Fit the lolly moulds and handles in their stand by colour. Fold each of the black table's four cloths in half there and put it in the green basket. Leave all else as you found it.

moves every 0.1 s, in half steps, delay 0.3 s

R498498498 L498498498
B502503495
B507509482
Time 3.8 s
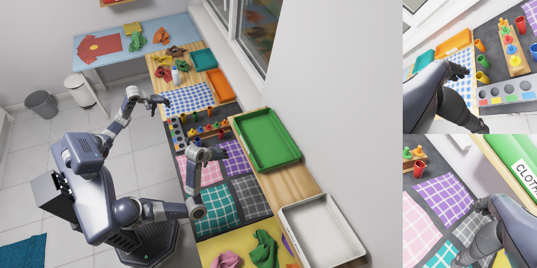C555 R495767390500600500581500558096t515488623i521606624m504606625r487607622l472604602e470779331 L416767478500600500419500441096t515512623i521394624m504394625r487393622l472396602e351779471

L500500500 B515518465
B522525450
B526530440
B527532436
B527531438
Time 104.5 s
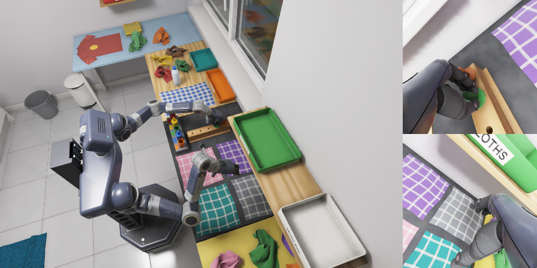C555 R507766372500600500596500529096t515488623i521606624m504606625r487607622l472604602e465779324 L502814483500600500404500470008t516468624i524445626m506443625r490460562l479461556e402779494

L498476498r499499498l500499498e508482502
L498462498e508474504
L498452498
L498442498r500498499l500499499
L498434498
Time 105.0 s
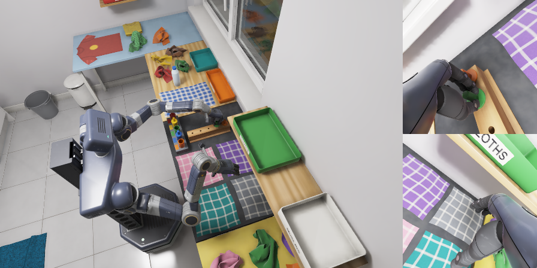C555 R507766372500600500596500529096t515488623i521606624m504606625r487607622l472604602e465779324 L502809483500600500404500471008t516468624i524446626m507443625r490459558l479460553e402776495

L490430498
L478430497e502462508
L454446494e477476519
L425470492
L409488490
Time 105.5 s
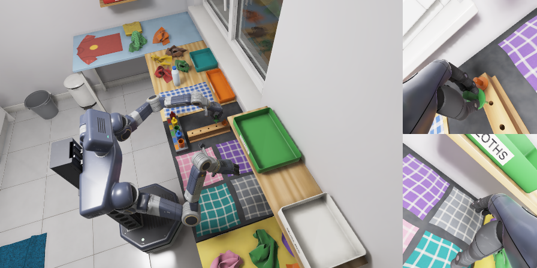C555 R507767372500600500596500529096t515488623i521606624m504606625r487607622l472604602e465779324 L501794483500600500404500471008t516468624i524446626m507443625r490458557l478459552e404769495

L403498491500500502500t501491498r500500499
L403502491t501490497i499504498m499505498l500500499e431518523
L403502489i499505498r500499499
L403502487
L403502489
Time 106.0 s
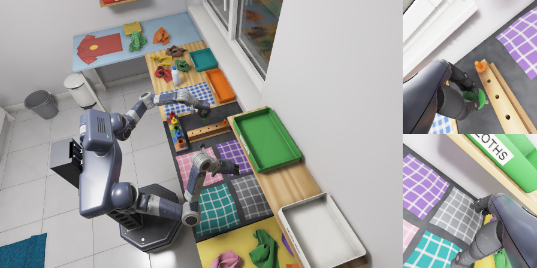C555 R507766372500600500596500529096t515488623i521606624m504606625r487607622l472604602e465779324 L477788481501600500404501470008t516468624i524446626m506443625r490458557l478459552e387770503

L403504489m500506498e430520505
L403504489e428520502
L405502489e428520498
L411502488e430520493
L427502490
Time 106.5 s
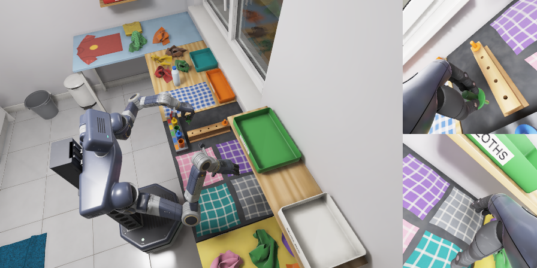C555 R507767372500600500596501529096t515488623i521606624m504606625r487607622l472604602e465779324 L454789478500600501404501470007t516467624i524446625m506443626r490457556l478459551e371775505

L448500493
L470500495
Lt500492498i499504499m500505497r500500499
Lt499494499i499503499
Lr500501500
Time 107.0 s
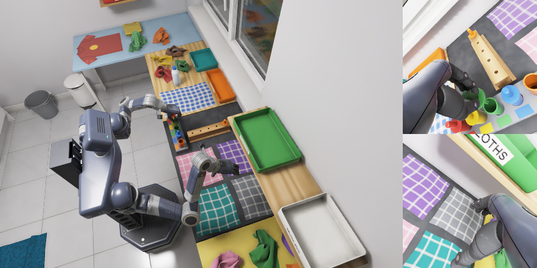C555 R507766372500600500596500529096t515488623i521606624m504606625r487607622l472604602e465779324 L435789476500600500404501470007t516467624i524446625m506443626r490457556l478459551e354780504

Lm500504498l501500501
L498508500t500492498i499502499r500500501
L498526500502500498500
L498540500
L498544500500500498500
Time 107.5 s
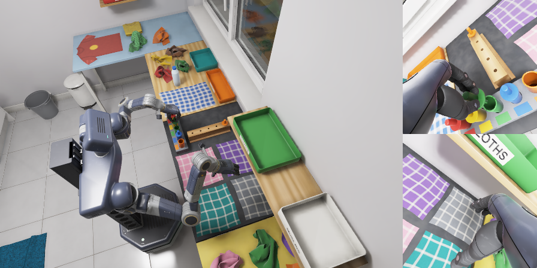C555 R507766372500600500596500529096t515488623i521606624m504606625r487607622l472604602e465779324 L434790476500600500404500470008t515468625i524446625m506444625r490458557l478459552e353781503

L498544498500500498500e477532479
L498542498e477528481
L498532498
L498520498
L498512500
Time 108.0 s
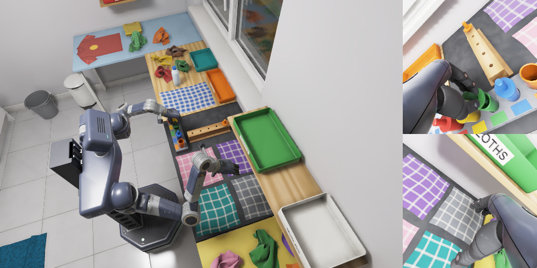C555 R507766372500600500596500529096t515488623i521606624m504606625r487607622l472604602e465779324 L434801476501600501404501471008t516468624i524446625m506443625r490457557l479459552e348789499

L500510500
L500510498
L498510498
L498508498
hold
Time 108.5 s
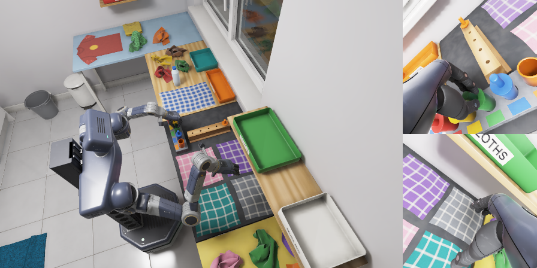C555 R507766372500600500596500529096t515488623i521606624m504606625r487607622l472604602e465779324 L434806476501600501404501471008t516468624i524446625m506443625r490457557l479459552e345793495

Lt500491498m500505498
Lt500491497i499504499m500506498r499500499l500500499
hold
Lt500495499i500502499m500503499
Lt500500501i500499500m500499500r501500501l500500501
Lt500502500i500498500m500498500r501500501
Lt500503500i500497500m500497500
Lt500505500i500496500m500496500
Lt500510501i501486500m500490500r500501502l500500502
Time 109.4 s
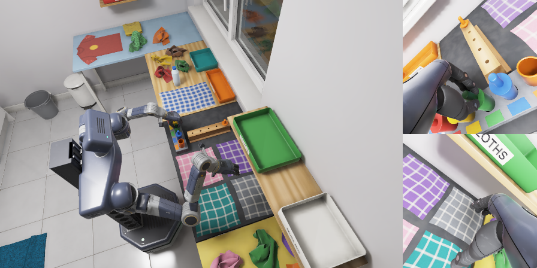C555 R507766372500600500596500529096t515488623i521606624m504606625r487607622l472604602e465779324 L434807476502600501404502470008t516468624i524445625m506442625r490457557l478459552e345794495

Lt500516501i501481500m500486500r500502503l500500503
Lt500517500i500480499r499501503l501502505
Lt499515499i499490499m500492500r500503504l500501503
Lt499508499i499500500m500499500
Lt499503500i500504501m500501500r500501503l500500502
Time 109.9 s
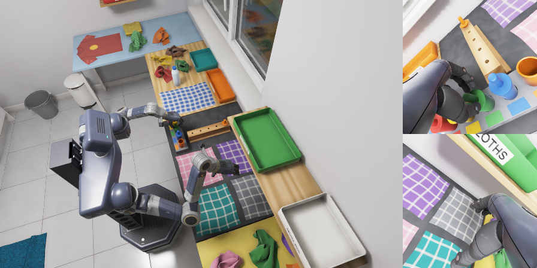C555 R507766372500600500596500529096t515488623i521606624m504606625r487607622l472604602e465779324 L434807476501600501404502471032t516477624i525430625m506430625r491459560l478459554e345794495

Lt500499501i500504501r500499503l501501503
Lt500495501m500501500
Lt500494500
Lt500494500r500500501
L498498500
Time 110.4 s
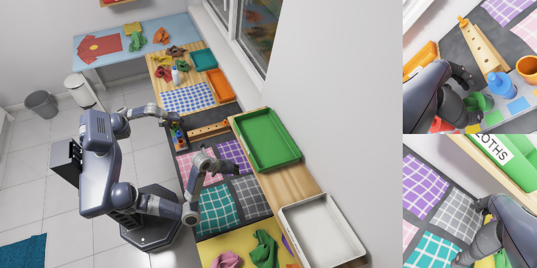C555 R507766372500600500596500529096t515488623i521606624m504606625r487607622l472604602e465779324 L434808476501600501404501471043t515486624i524427625m506428625r490460565l479461559e345795494

L498482498t500497500
L498462498
L504444500t500498500
L512434501e542448536
L542450504e560448535
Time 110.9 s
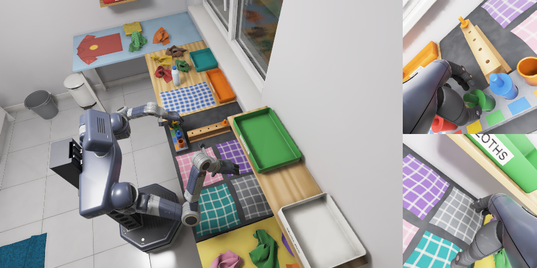C555 R507766372500600500596500529096t515488623i521606624m504606625r487607622l472604602e465779324 L434805476501600501404501471037t515480624i524428625m506428625r490460566l479461560e345794495

L576478508e577464524
L597498511e585474514
L601504513e582480506
L599504513e580482500
L599504511e578480496
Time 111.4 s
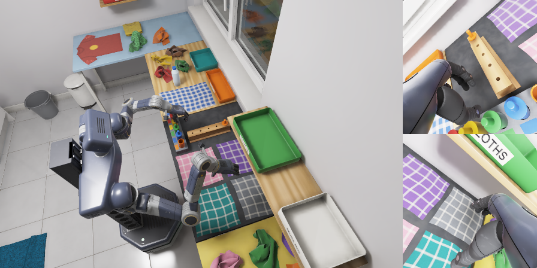C555 R507766372500600500596500529096t515488623i521606624m504606625r487607622l472604602e465779324 L446794478501600500404501471036t515479624i524428625m506428625r490460566l479461560e359783503

L599504511e578478492
L601504513500500500500e577480486
L601504513e579480480
L599504513e575480476
L599504515e577480470
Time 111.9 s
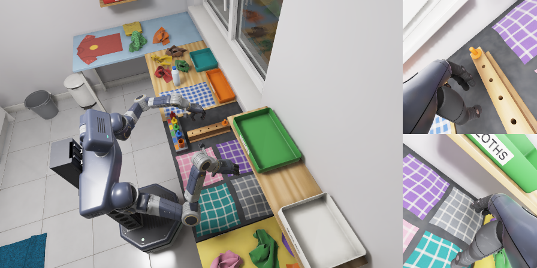C555 R507767372500600500596500529096t515488623i521606624m504606625r487607622l472604602e465779324 L474795481500600500404500471036t515479624i524428625m506428625r490460566l479461560e381776503

L599504515e576480464
L597506513e578476458
L595510513e574476452
L573526510e556488459
L542544508
